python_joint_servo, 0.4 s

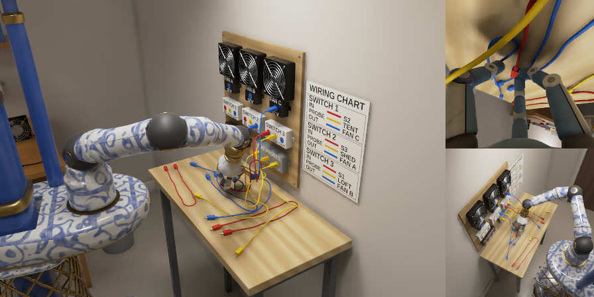R joints 51 67 68 104 -43 51 -164, 507 67 31, -5 45 -89, -98 -20 -4, 18, tips 0 -34 146, 8 3 147, -7 4 147. Torso joints 509. Base. Camera 179 -1123 771, 23 87 -44, 96 -28 -4
arm.servo_j([0.897, 1.174, 1.179, 1.819, -0.759, 0.883, -2.855])
arm.gripper.move(0.018)
arm.move_thumb(0.000, -0.034, 0.146)
arm.move_index(0.008, 0.003, 0.147)
arm.move_middle(-0.007, 0.004, 0.147)
torso.move(0.509)
base.move(0.000, 0.000, 0.000)

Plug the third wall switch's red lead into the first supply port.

arm.servo_j([0.884, 1.200, 1.156, 1.810, -0.782, 0.871, -2.866])
arm.gripper.move(0.017)
arm.move_thumb(0.000, -0.035, 0.146)
arm.move_index(0.007, 0.004, 0.147)
